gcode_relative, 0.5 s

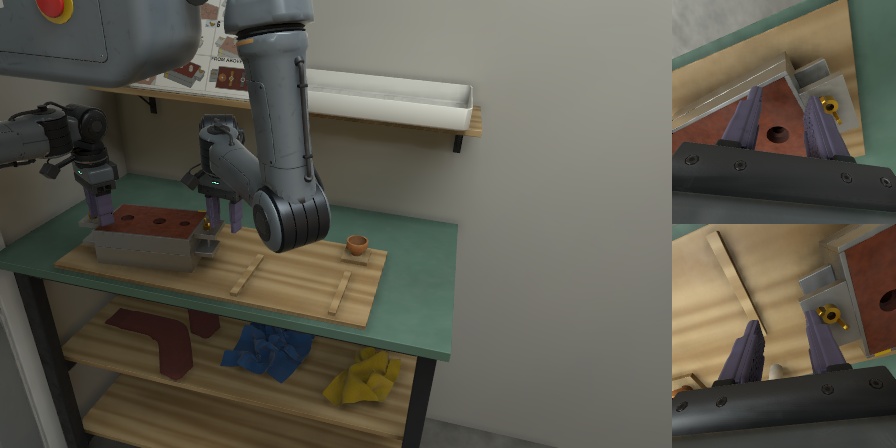R 278 -63 125, 1 0 -100, 14 99 0, 44. L 224 208 125, 0 0 -100, 51 86 0, 44. Base. Camera -598 -504 651, 86 19 -47, 24 -97 5

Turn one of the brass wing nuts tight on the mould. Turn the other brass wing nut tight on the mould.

T1 G91 G1 X-21.5 Y21.5 Z-0.9 A0.2 B0.1 C3.5 S43.6
T2 G91 G1 X-11.6 Y28.9 Z-0.3 A-0.4 B0.0 C3.5 S43.6
